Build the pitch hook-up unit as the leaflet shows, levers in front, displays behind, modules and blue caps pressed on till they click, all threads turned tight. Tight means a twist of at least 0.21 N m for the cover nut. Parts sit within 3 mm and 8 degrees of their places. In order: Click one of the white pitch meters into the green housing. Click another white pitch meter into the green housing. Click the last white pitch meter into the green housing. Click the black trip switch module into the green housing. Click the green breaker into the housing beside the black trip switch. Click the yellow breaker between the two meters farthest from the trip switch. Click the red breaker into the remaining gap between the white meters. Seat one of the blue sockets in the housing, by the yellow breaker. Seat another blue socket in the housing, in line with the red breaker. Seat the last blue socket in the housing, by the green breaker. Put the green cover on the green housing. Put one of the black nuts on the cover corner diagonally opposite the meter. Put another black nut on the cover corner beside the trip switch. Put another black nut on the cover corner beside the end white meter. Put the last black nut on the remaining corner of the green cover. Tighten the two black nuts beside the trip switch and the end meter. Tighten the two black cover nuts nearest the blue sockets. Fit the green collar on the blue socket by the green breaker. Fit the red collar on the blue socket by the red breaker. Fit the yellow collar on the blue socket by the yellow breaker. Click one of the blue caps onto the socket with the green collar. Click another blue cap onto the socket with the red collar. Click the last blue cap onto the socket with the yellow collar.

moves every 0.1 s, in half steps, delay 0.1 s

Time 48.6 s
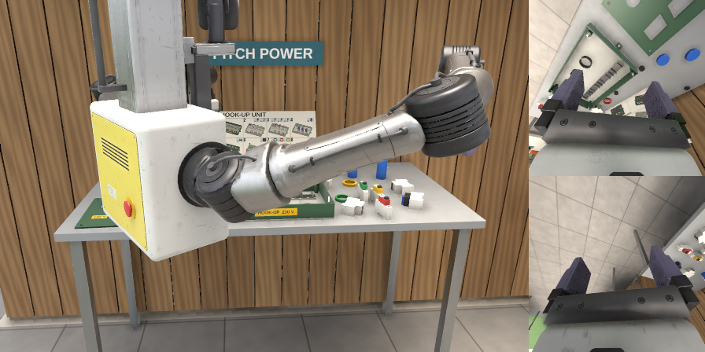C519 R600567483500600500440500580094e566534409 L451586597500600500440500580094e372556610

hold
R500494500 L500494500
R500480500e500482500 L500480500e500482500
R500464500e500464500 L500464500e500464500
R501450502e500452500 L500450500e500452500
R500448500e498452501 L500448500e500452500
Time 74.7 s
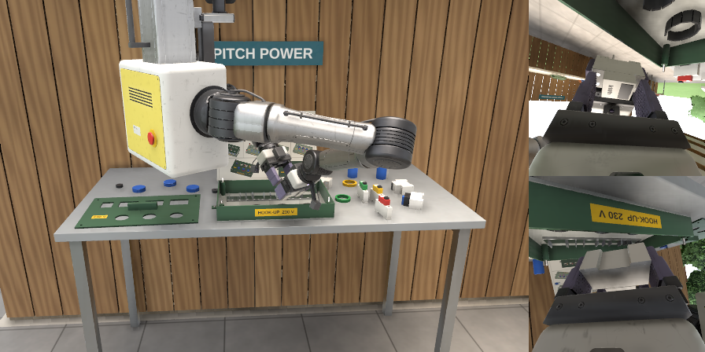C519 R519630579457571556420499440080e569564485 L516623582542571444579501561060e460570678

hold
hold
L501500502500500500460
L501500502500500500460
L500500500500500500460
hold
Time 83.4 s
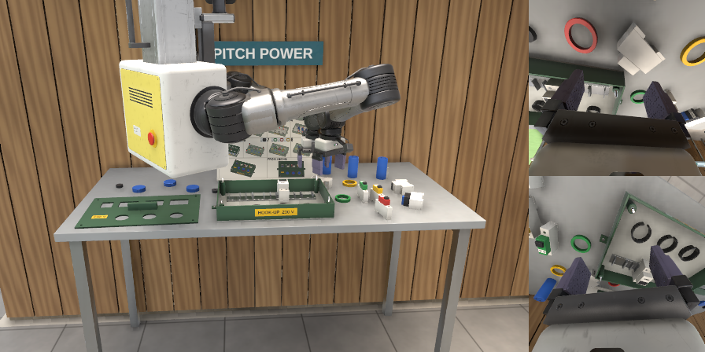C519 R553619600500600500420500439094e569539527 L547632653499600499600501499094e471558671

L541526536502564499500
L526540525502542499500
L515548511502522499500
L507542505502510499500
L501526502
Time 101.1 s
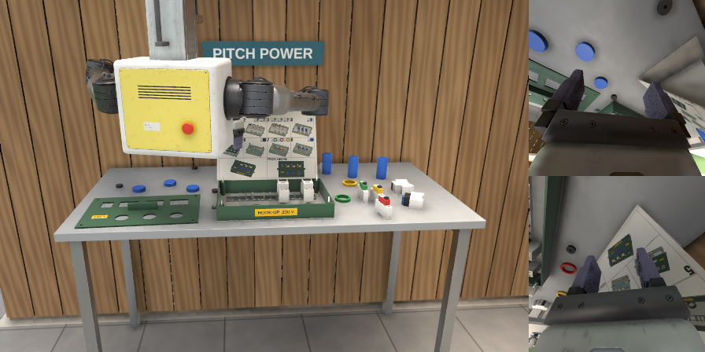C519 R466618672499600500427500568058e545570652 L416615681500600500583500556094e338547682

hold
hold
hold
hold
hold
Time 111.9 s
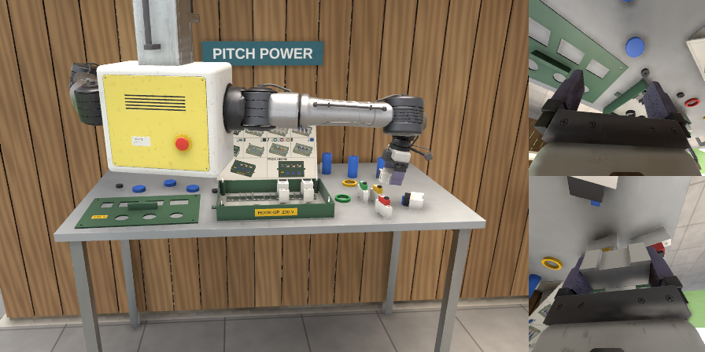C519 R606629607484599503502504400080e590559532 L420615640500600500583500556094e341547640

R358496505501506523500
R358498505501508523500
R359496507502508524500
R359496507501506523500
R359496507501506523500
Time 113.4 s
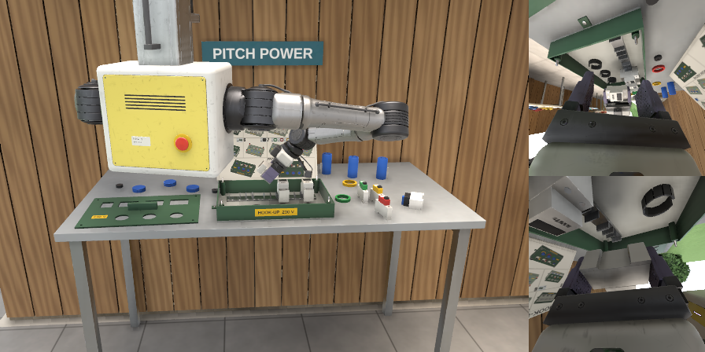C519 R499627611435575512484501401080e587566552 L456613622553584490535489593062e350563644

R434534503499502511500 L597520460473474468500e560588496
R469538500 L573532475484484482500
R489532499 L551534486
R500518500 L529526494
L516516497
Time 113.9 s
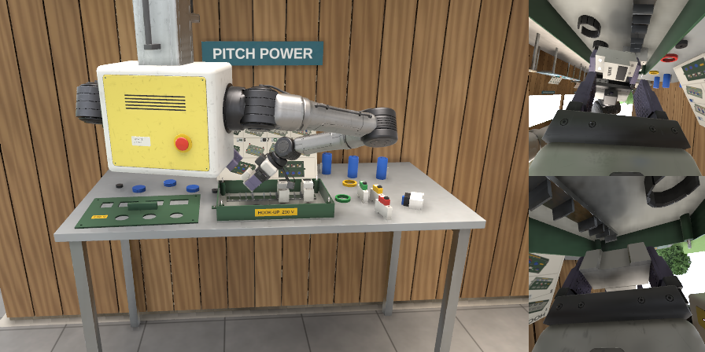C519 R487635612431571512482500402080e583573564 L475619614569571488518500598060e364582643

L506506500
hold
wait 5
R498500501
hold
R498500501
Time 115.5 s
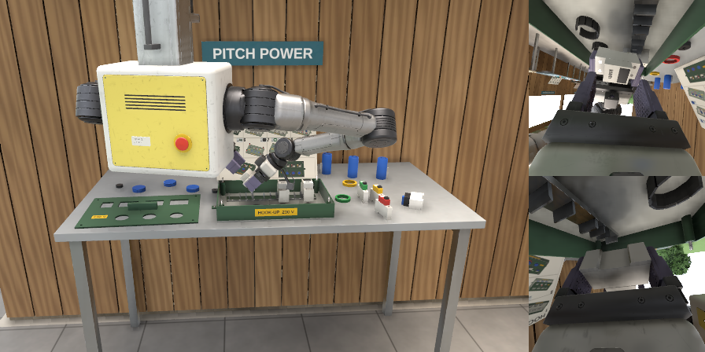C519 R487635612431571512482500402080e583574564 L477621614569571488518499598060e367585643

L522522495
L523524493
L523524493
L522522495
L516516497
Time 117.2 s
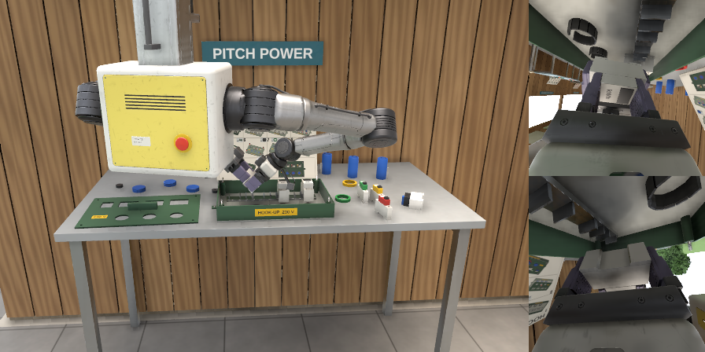C519 R487635612431571512483500402080e583574564 L485629612569571488517500598045e374591641

hold
hold
hold
R500500503500502500514
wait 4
R500500500500500500500
R504496499 L498498501
R509492498 L496494501
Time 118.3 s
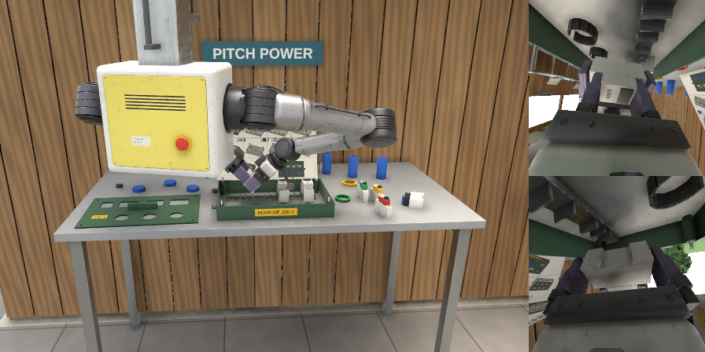C519 R487635612431571513482500402094e583574564 L485629612569571488517500599045e375591641

R519482497 L491490502
R532470494 L487484503498500501500
R550466494499500498500 L488484508499498508500
R570470496498502494500 L498488513500496521500
R592480498497502490500 L514498520500490540500
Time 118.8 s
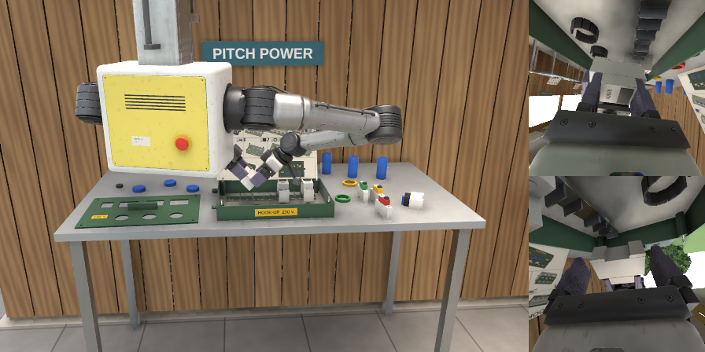C519 R493629611431571512482500402094e586570557 L482627613568572488517501599045e373589642

R612492499494502484500 L530508527501484560500
R625500502493504482500 L540512529503480571500e640426510
R630506502493504480500 L543514529504480573500e649434494
R630508502493504480500 L536514524505480564500e631454481
R630508502493504480500 L527516519506484547500e603474476
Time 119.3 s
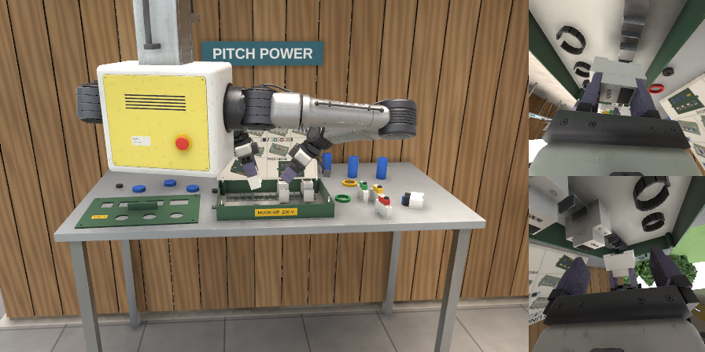C519 R522627611441580511479498402094e589562541 L489629619525597495501505600045e400574645

R628506502493504480500 L516516513505490530500
R628508502495504478500 L506516508503496513500
R630508502495504478500 L501512502501500504500
R632508504495506478500
R633508502495506478500
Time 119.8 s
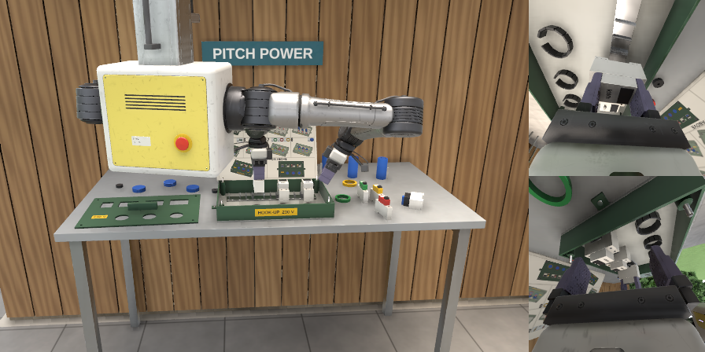C519 R559629611458591507475496403094e590559532 L493633622500600499493501600045e415571641

R633508502495504478500
R630508502493504477500
R630508502493506477500
R632506504495506478500
R633506502495506478500e502500530 L500500500
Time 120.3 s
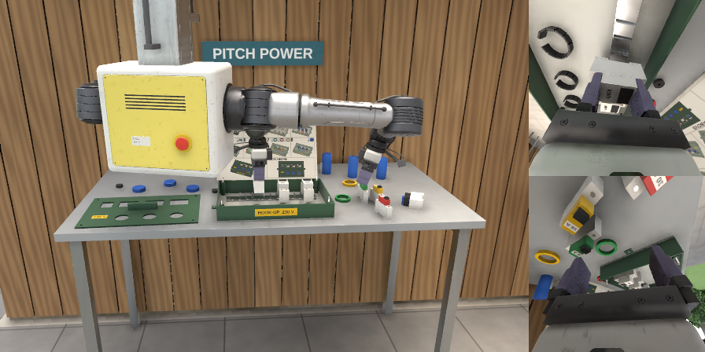C519 R593631611476597504470497405094e590560534 L493633622501600499493501600045e415571641

R633506505496504477500
R633504505496504477500
R624512505495504478500
R609522505496504480500
R582536504497504484500
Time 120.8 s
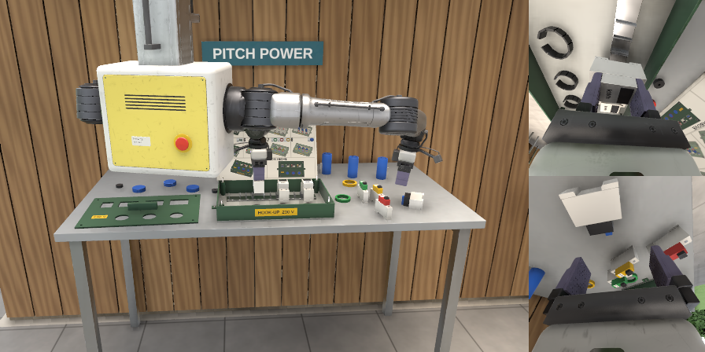C519 R623632612492600501466498406094e589561543 L493633622501600499493501600045e415571641

R552548503498502488500
R527550504
R510540502
R501524502500500497500
hold
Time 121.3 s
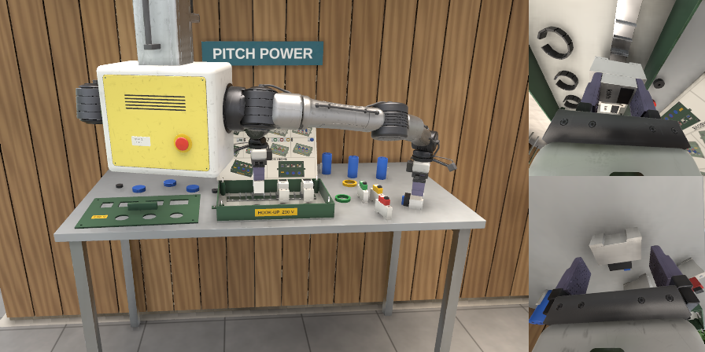C519 R636642612499600500464499407094e587567553 L493633622501600499493501600045e415571641

hold
R501500502
hold
hold
L500504500
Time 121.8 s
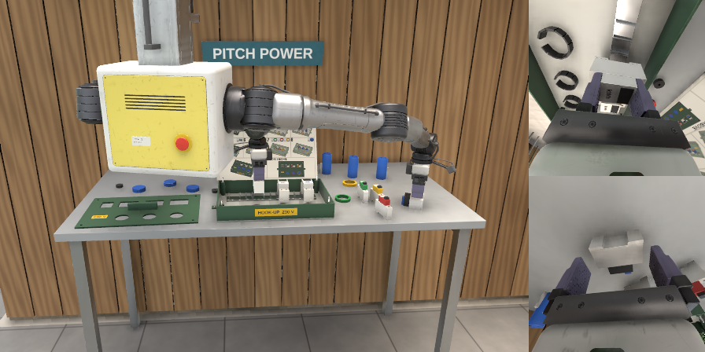C519 R636643612500600500464500407094e587568554 L493633622501600499493501600045e415571641

L500510500
L501518502
L501526502
L500530500
L500532500
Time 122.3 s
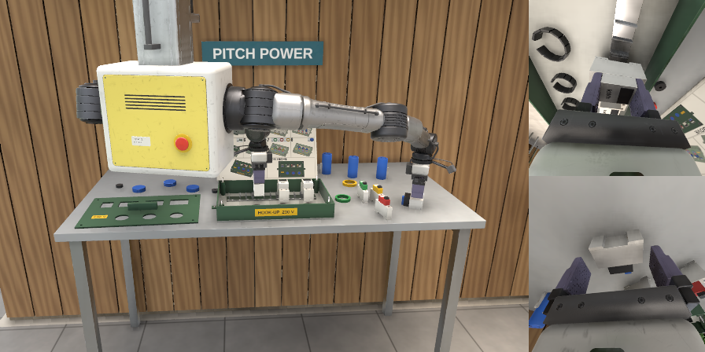C519 R636643612500600500464500407094e587568554 L494637622501600499493501600045e415573640

L498530501503500500500
L500528500
L500518500
hold
L498508501
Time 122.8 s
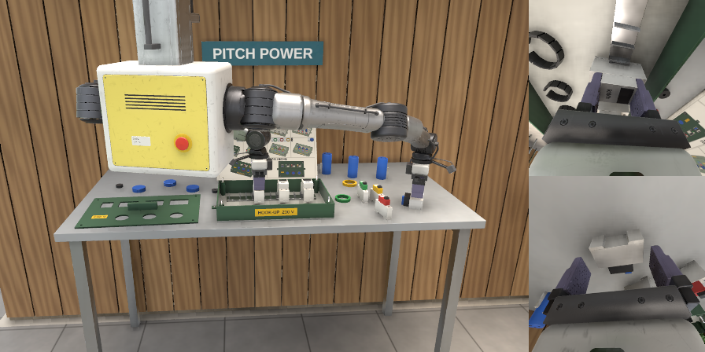C519 R636643612500600500464500407094e587568554 L494642622500600500493500600045e416577639

L498502501
L498496501
L500492500
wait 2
R500506500 L498492501499500498513
R499514498
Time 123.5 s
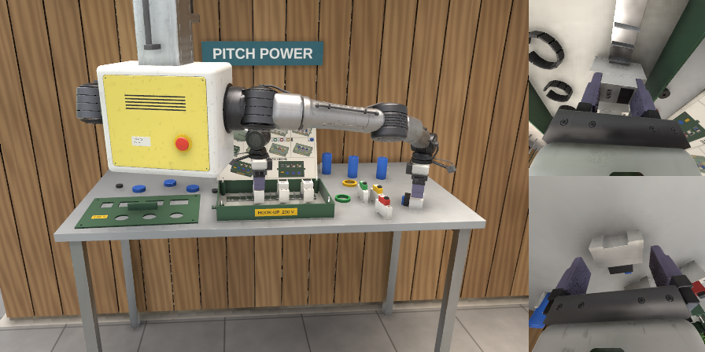C519 R636644612500600500464500407094e587568554 L494642622500600500493500600045e416577639

R499524498
R499534498e495510512
R500538500502502499500e495512515
R501536502 L502500499
R500526500500500500500
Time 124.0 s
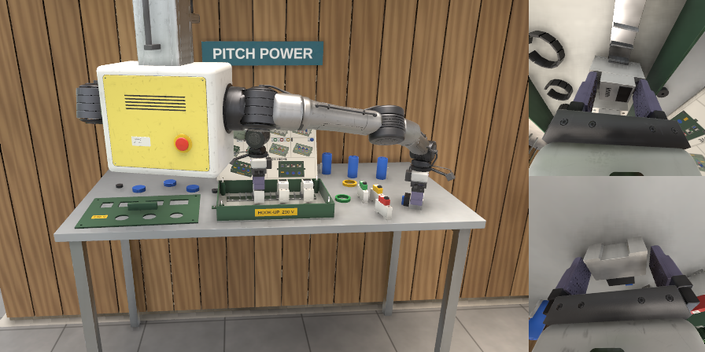C519 R636651612500600500463500407094e586570556 L493641622501600500493500600058e415576640

R500518500
hold
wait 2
R500500500500500500460
R500500500500500500460
R500500500500500500460
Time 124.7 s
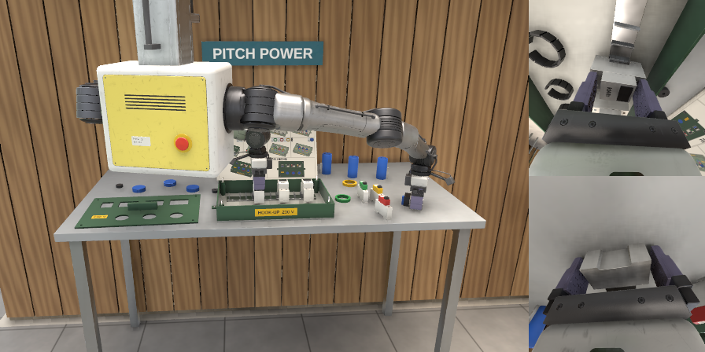C519 R636654612500600500464500407094e585573558 L493641622501600500493500600058e415576640

hold
R500500500500500500460
R500500500500500500460
R500500500500500500490
R500500500500500500490
R500500500500500500490
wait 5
R500490500
R500476500
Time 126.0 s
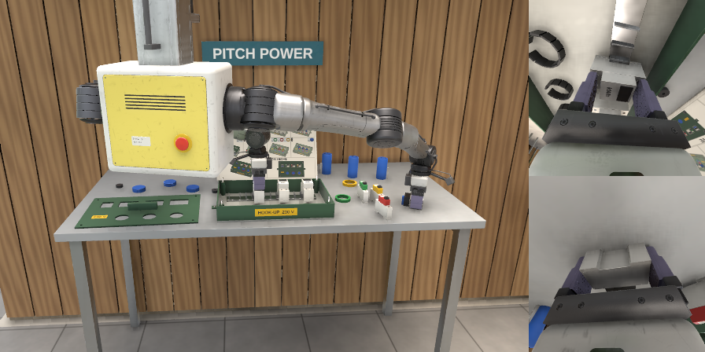C519 R636654612500600500464500407080e585573558 L493641622501600500493500600058e415576640

R502452499
R500432500
R497418500
R487416500500500503500
R462430501501498507500
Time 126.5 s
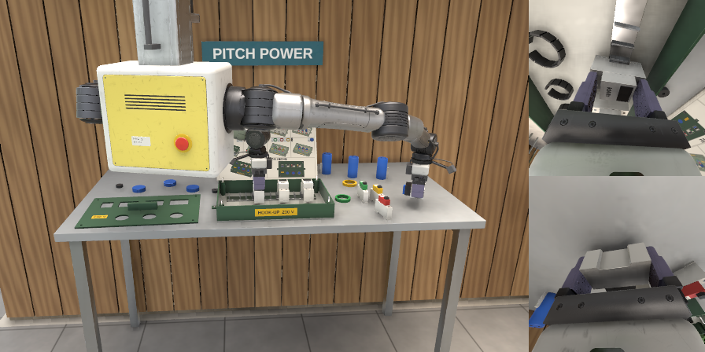C519 R635641612500600500464500407080e588566552 L493641622501600500493500600058e415576640

R432450500502498512500
R401472500503496516500
R378488501503496519500
R365496502504494520500
R362496501505494522500
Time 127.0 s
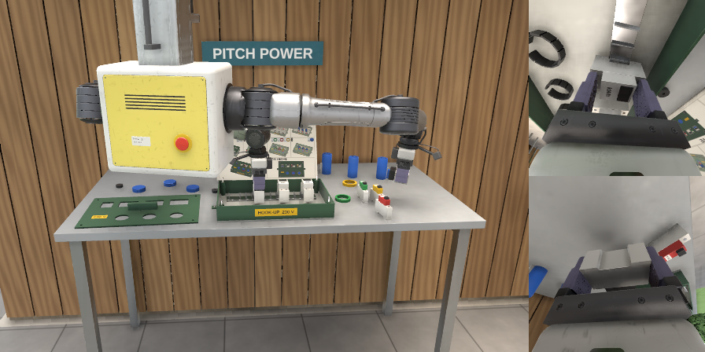C519 R616629612491600502466499406080e590560539 L493641622501600500493501600058e415576640

R362496499504494523500
R362496499504496523500
R362496501504496523500
R364496500505496522500 L500498500
R364496500505494522500 L500490500
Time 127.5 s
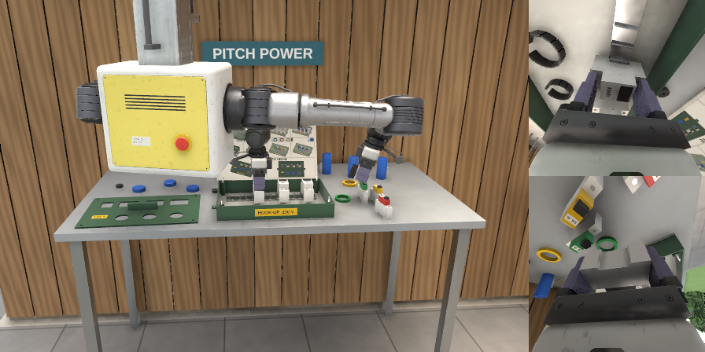C519 R581628612473596505470497405080e590559532 L493641622501600500493501600058e415576640

R364496500505494522500 L498478501
R362496501505496522500e500500518 L492458499499502493500e479472515
R362496501507496523500 L482438497499504483503
R361494503507496523500 L462422493497510469500
R361496500505496522500 L446416486494516453500
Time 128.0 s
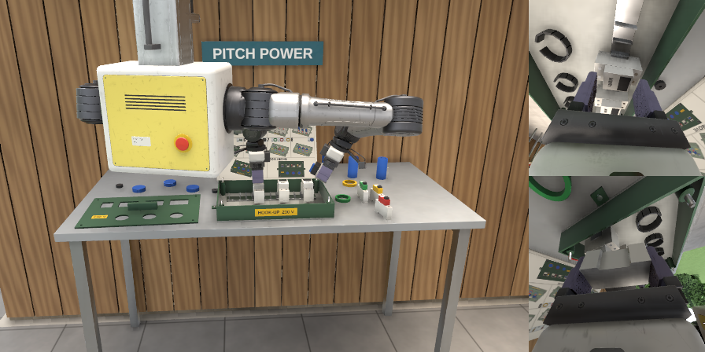C519 R543627612455589509476497403080e590560536 L491631622509600499495502600058e406570644

R361494500505496522500 L430412483494518440500
R361494500505496522500 L424412481494520434500
R361494500505494522500e492520567 L431420480497518434500
R364494500507496520500e485520578 L445436481501516442500
R375496501507496520500 L474468482501512457500
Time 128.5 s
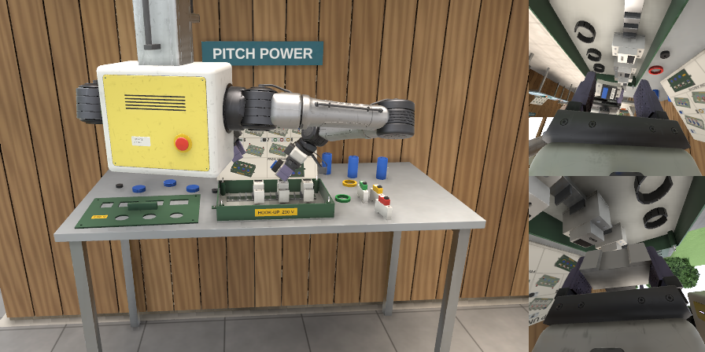C519 R512626612441580511479498402080e589564547 L475611618553584491511504599061e373572647

R392498500507496518500 L504500486501508473500
R423500499503498513500 L523520491498504486500
R455502499502500509500 L528526492
R480502501 L520520496
L512512498
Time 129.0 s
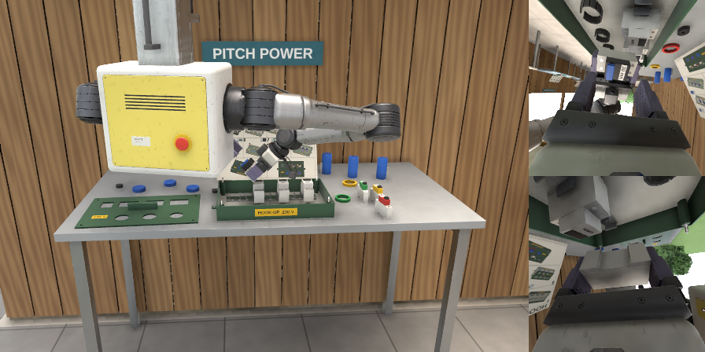C519 R488625612431571513482500402080e585570562 L475610614570570487518500598061e365580644

hold
hold
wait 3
L503502500
L504506499
L510512497
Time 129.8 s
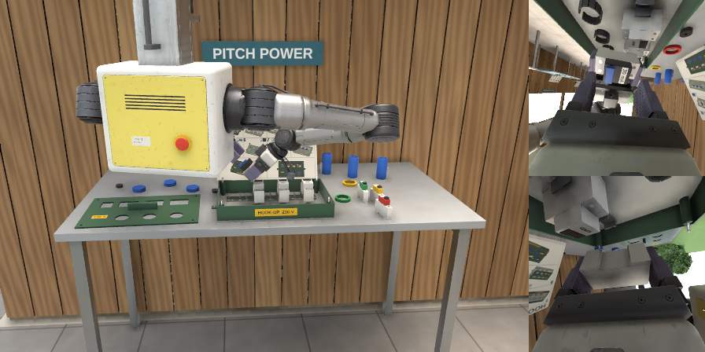C519 R487626612430571513482500402080e584570562 L477611614570571487518500598061e366581644

L515516496
L520520496
R500498500 L521522498
L523522496
L520522496
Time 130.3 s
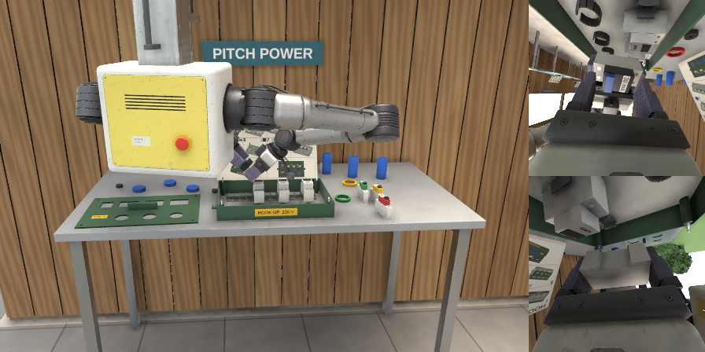C519 R487626612430571513482500402080e584570562 L481616613570571487518500598061e371585643

L516516497
L510510499
L504504499
hold
hold
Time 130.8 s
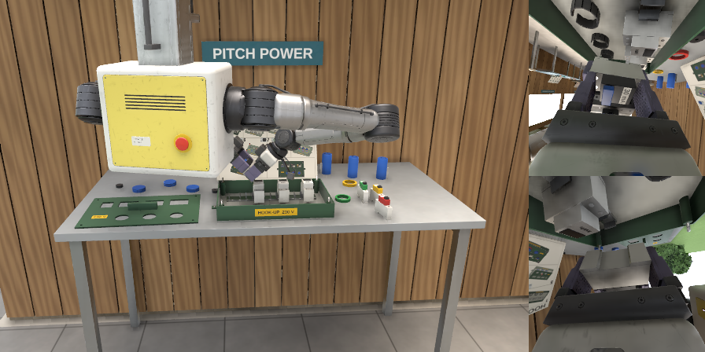C519 R487625612430571513482500402080e584570562 L484619613570571487518500598061e374588643

L500500500500500500460
L500500500500500500460
L500500500500500500460
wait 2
L501500502500500500460
L500500500500500500460
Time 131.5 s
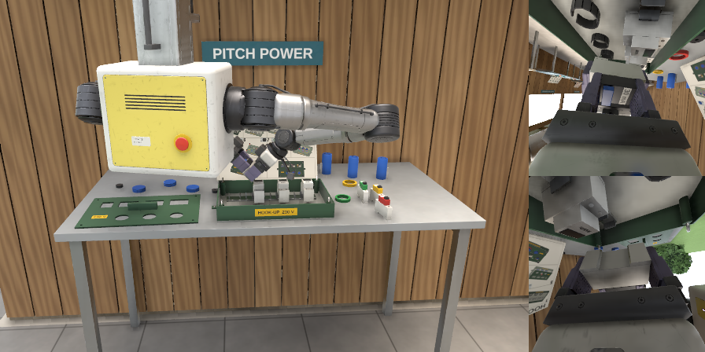C519 R487625612430571513482500402080e584570562 L484619612570571487518500598045e374588643

L500500500500500500490
L500500500500500500490
L500500500500500500490
hold
hold
hold
hold
R500500500500500500514
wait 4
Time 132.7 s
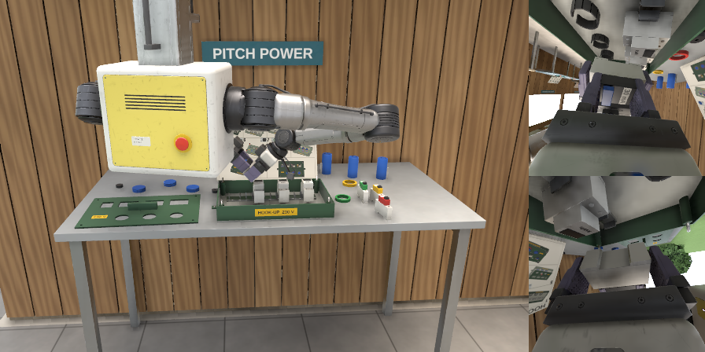C519 R487625612430571513482500402094e584570562 L484620612570571487518500598045e374588643

hold
R503498500 L498496501
R507492499 L496494501
R519482497 L491490502
R530472495 L486486502501500502500e487482506
R547468497500498497500 L480488507501498510500e492470509
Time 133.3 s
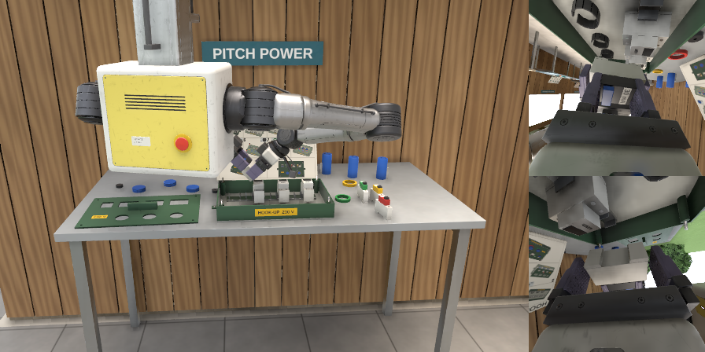C519 R489623612430571513482500402094e585569560 L483618613570571487518500598045e373587643

R564474501501498492500 L475498511499494524500e506460513
R585486507500496484466 L473514518499490543500
R605502513502494477500 L473528520499484561500
R618514518501492473500 L473538523503480571500
R623520521501492470500 L473544523505478574500
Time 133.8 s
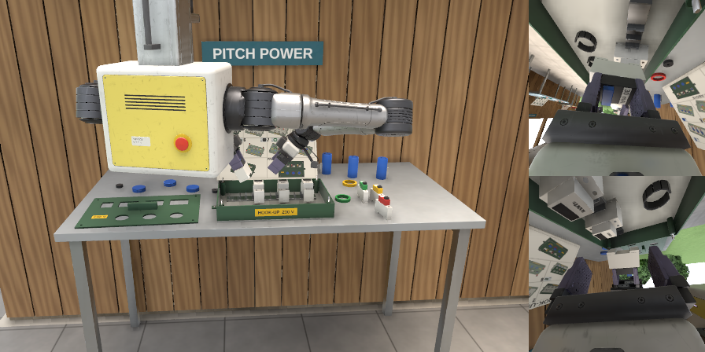C519 R513620613441580511486503401081e589562546 L476622617536593493506505600045e382574647

R624520523500492469500 L476542521507480564500
R626522522500492469500 L482538516506484547500
R626524522498492467500e502488493 L488532510505490530500
R627524523498492467500 L493526504
R626522524498490467500 L498516501501498504500
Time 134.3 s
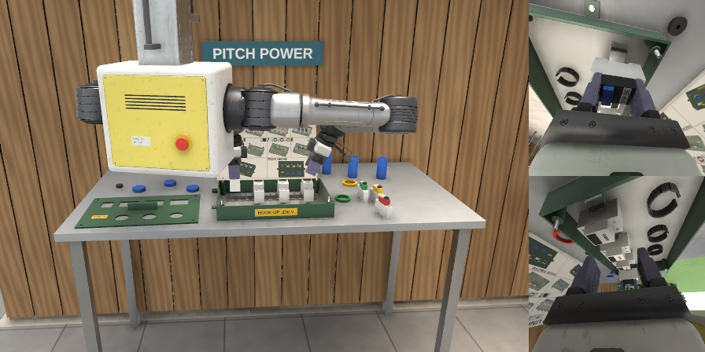C519 R542625618462592507494505400060e589560542 L471631621501600500493500600045e394571647

R627522523497490469500
R627522523497490469500 L500500500
R627522523497490469500
R617522521497490469500
R602522518498492473500e498498528
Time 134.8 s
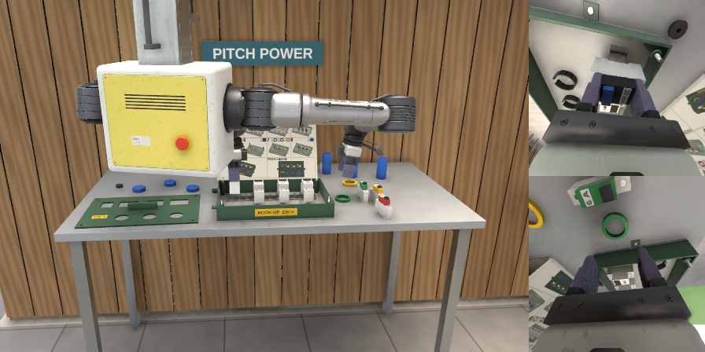C519 R575630624487599502504503400060e589560545 L471633621500600500492500600045e395572646

R575522515499494480500e497500521
R549516511498496486500
R522512505
R507506505
hold
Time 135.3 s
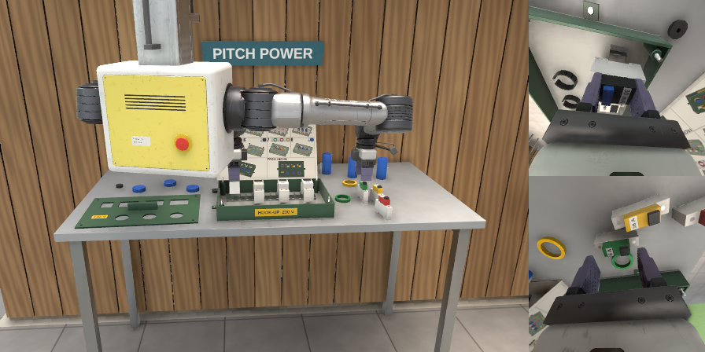C519 R589634626499600500508500400060e589561549 L471633621500600500492500600045e395572646

hold
R500500500
L500502500
L500506500
L500514500
L500524500
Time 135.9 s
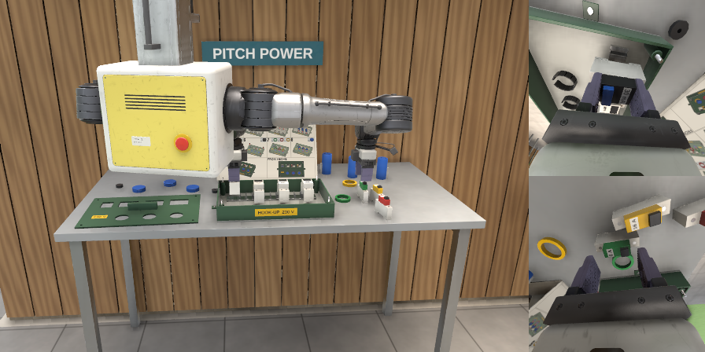C519 R589634626500600500508500400060e589561549 L471634621500600500492500600045e395572646

L500530500
L499532498
L500530500e503510497
L500530500
L500524500
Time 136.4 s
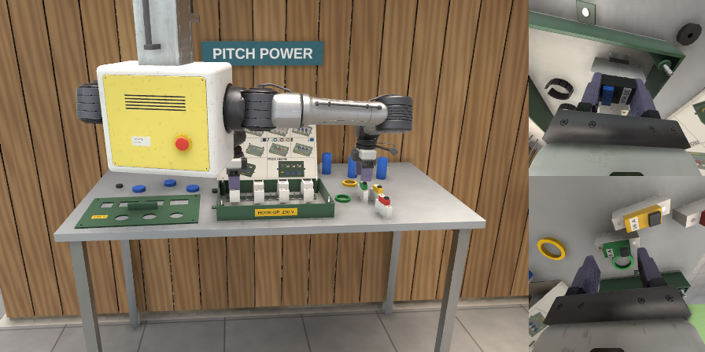C519 R589634626500600500508500400060e589561549 L471642621500600500492500600045e396576645

R500500500 L500520500
L500516500
L500508500
L500502500
L500496500
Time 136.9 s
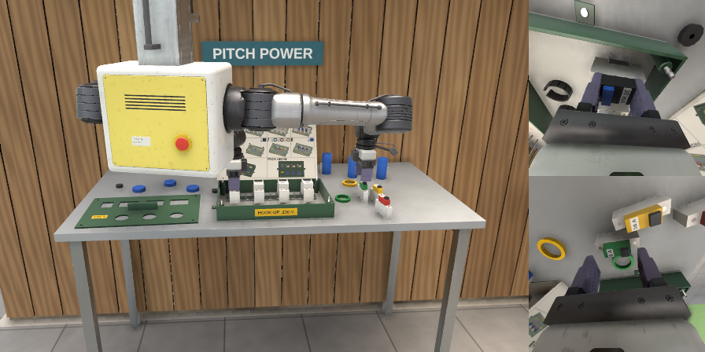C519 R589634626500600500508500400060e589561549 L471642620500600500493500600045e396576645

L500494500
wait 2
R498508501500502500500 L500494500500500500513
R497520500
R497534500500502500500
R500542500
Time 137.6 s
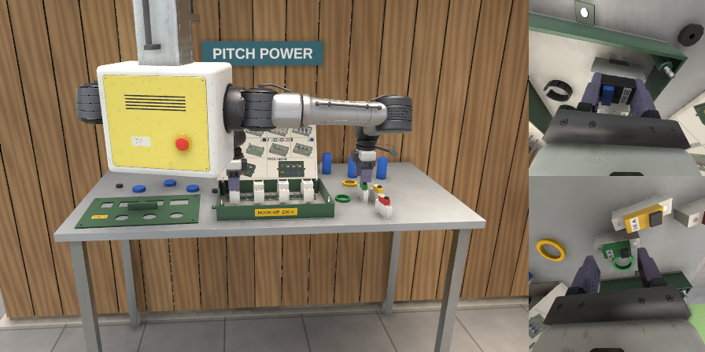C519 R589637626500600500507500400060e588562550 L471642620500600500493500600049e396576645

R500540500500502500500
R499528498
hold
L500502500
hold
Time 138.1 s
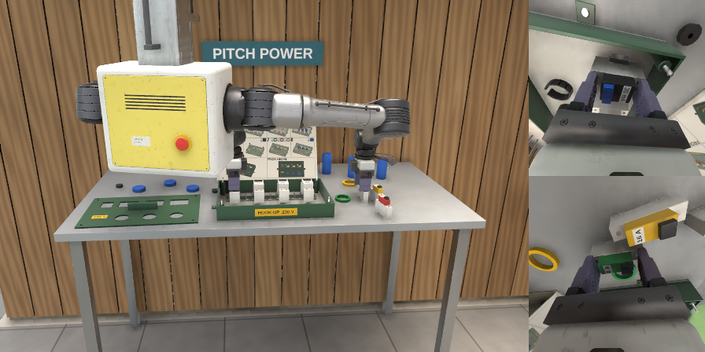C519 R589644626500600500506500400060e588564552 L471641620500600500493500600058e396576645

R500500500500500500460
R500500500500500500460
R500500500500500500460
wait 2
R500500500500500500460
R500500500500500500490
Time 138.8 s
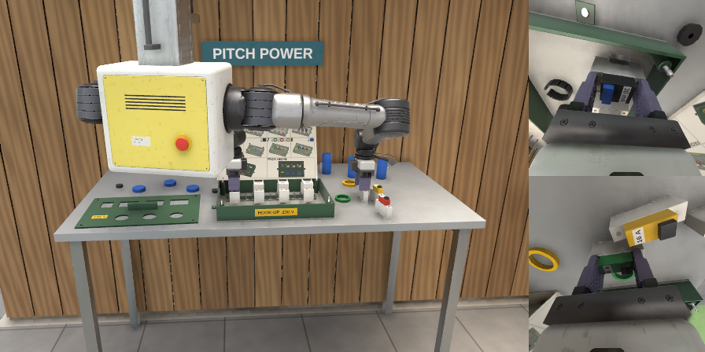C519 R589644626500600500506500400045e588564552 L471641620500600500493500600058e396576645

R500500500500500500490
R500500500500500500490
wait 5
R500490500 L500490500
R500476500 L498478501
R501452502 L491460502
R500434503 L481448503
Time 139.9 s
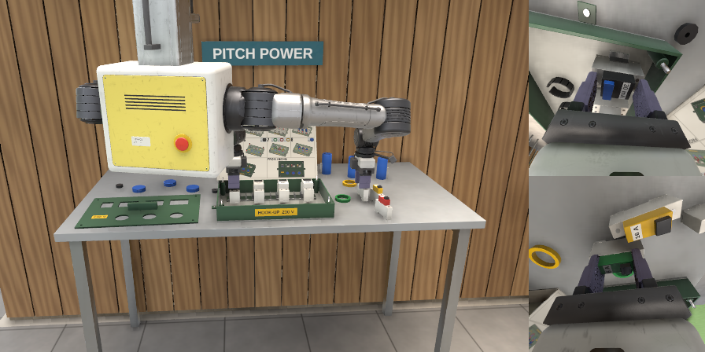C519 R589641626500600500506500400045e588563551 L471638621500600500492500600058e395575646

R496420501 L456446503
R489418499 L429452505
R462432498 L401462508
R435452498e502482496 L386468508e386466502
R404474495 L377474507
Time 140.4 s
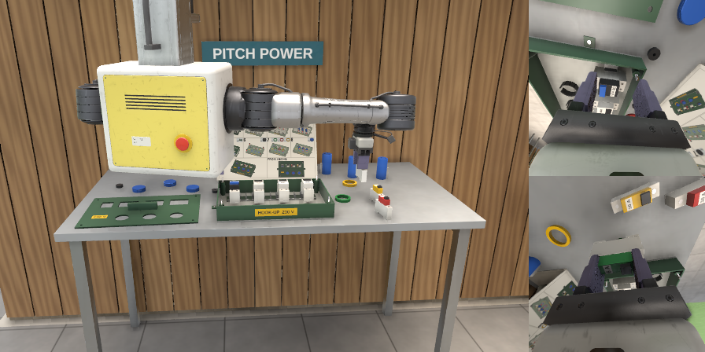C519 R584622626500600501506501400045e589559546 L454626622501600500492500600058e381567648

R384490496 L379474508
R371498494 L387476506
R369498493 L400478506
R369498493e490500550 L429484505
R369500493 L456492503
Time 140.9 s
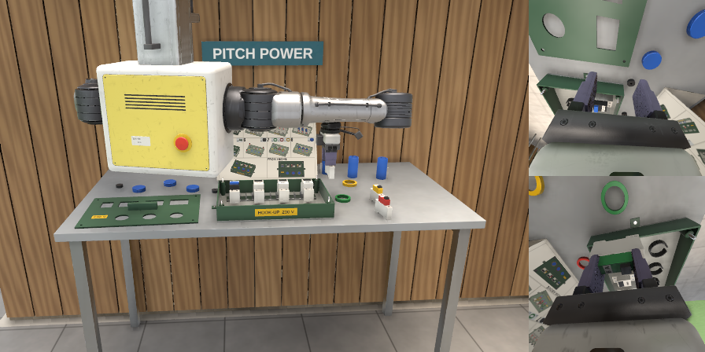C519 R553620625500600501506501400045e588558551 L426620624501600500492500600058e350560644

R371498494 L483496501
R371498494 L496500501
R370498495500498500500
R369500493e458504599
R369500493 Le501492502
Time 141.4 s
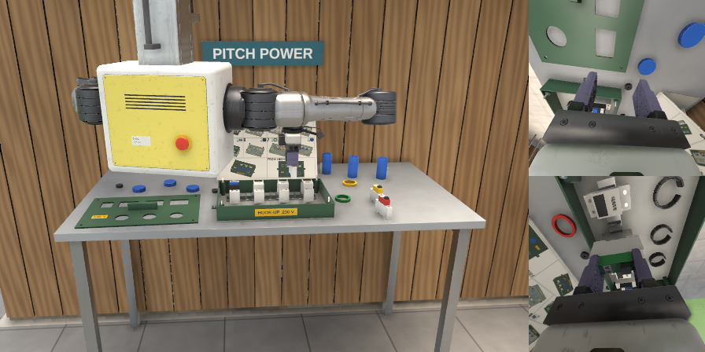C519 R520619623500600501507501400045e583560569 L422619624500600500493500600058e343559641

R371498494
R373498495
R380508494
R403522493
R432538494
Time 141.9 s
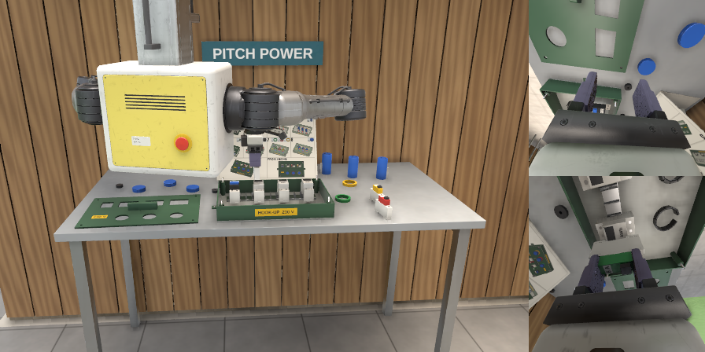C519 R485621621500600500507500400045e563564599 L422619624500600500492500600058e344558641

R465550499
R486552499
R497542500
R500526500
R501512502
